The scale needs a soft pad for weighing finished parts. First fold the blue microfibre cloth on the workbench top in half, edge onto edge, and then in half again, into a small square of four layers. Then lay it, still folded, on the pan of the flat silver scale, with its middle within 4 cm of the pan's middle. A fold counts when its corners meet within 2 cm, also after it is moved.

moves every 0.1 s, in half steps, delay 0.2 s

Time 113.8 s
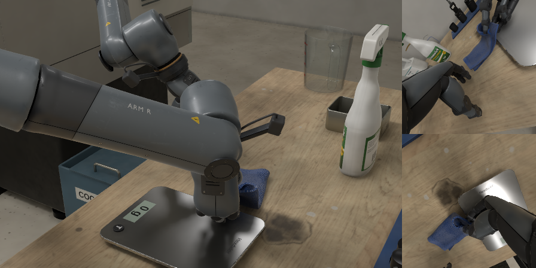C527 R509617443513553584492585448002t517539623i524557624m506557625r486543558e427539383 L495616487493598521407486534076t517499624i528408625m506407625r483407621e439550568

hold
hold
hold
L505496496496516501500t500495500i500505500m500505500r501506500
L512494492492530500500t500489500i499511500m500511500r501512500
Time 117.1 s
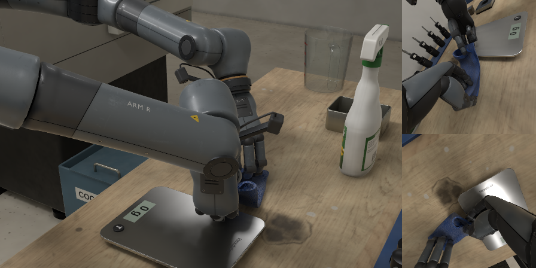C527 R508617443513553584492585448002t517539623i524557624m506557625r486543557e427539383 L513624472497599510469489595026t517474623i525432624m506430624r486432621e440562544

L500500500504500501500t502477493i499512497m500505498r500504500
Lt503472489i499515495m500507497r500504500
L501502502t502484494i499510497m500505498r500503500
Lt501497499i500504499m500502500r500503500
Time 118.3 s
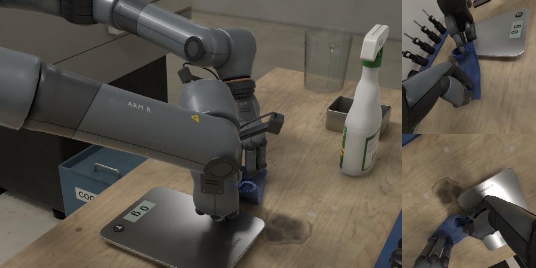C527 R508617443513553584492585448002t517539623i524557624m506557625r486543557e427539383 L514624471494598518470481593007t517463622i525441624m506438623r486443621e439559535

hold
L503500497t500498499i500501500m500501500
L506498494497500499500t501493498i500503499m500502500
L505488494t501492498i500504499
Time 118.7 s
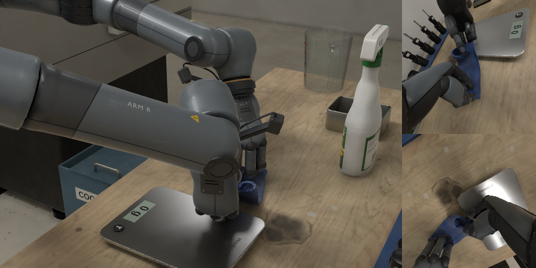C527 R508617443513553584492585448002t517539623i524557624m506557625r486543557e427539383 L514623470494598518470482593008t517465623i525441624m506439624r487443621e438559534

L499478498
L492472500500494500500m500501500r500501500
L488470502500488500500t500496499
L487476504500486500500i500503499m500501500
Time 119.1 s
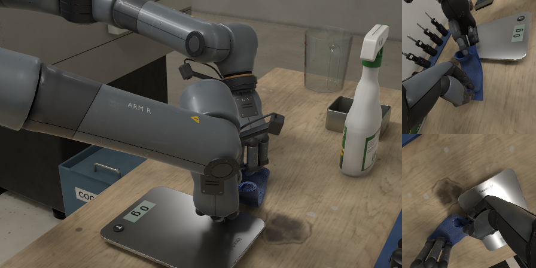C527 R509618443513553584492585448002t517539623i524557624m506557625r486543558e427539383 L514620469495598517469483593002t518460622i524443623m506440624r487443621e438558534

L485488505500486500500i500504499m500501500r500501500
L488504502498488501500t500496499
L494518502499492503500
L498524501501496502500m500501500r500501500
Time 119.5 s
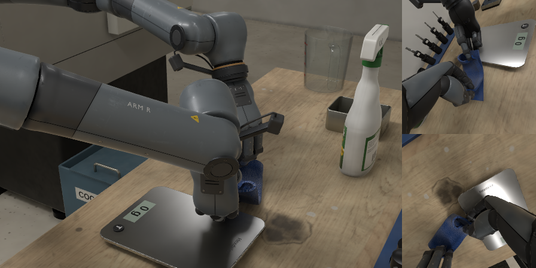C527 R508618443513553584492585448002t517539623i524557624m506557625r486543558e427539383 L511616470493599516460483590002t517460622i524443624m506441624r487445621e440555543

L499524498500498500500t501495499
L500516500i500504499
Li500505499m500502499r500501500
L500500500t501495498
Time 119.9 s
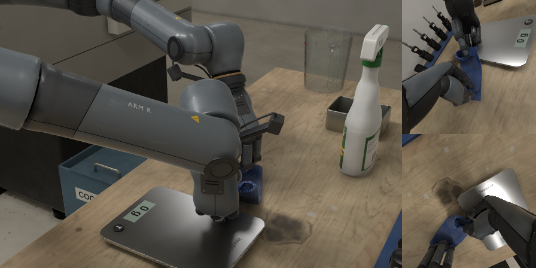C527 R509618443513553584492585448002t517539623i524557624m506557625r486543557e427539383 L511621470492599515457483589001t517459622i524442624m506441624r487446621e440557544

Lt501494498r500501500
Lt501490496i499507497m500503499r500501500
L500504500t503479491i499514495m500506498
L498508501t504474487i499517493m500507497
L497506503t503483492i499511495m500504498r500498500
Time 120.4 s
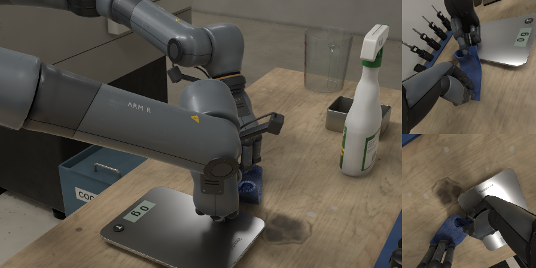C527 R509618443513553584492585448002t517539623i524557624m506557625r486543557e427539383 L511622470492599515457483589000t517459622i524443624m506443623r487447621e440558544

L494500508t501497499i500502499m500500499r500495500
L493498513t501513502i501491501m500492501r499488500e504490518
L494498514t501510502i500496501m500497501r499494500
L493496513t500515502i501490501m500492502r499492500
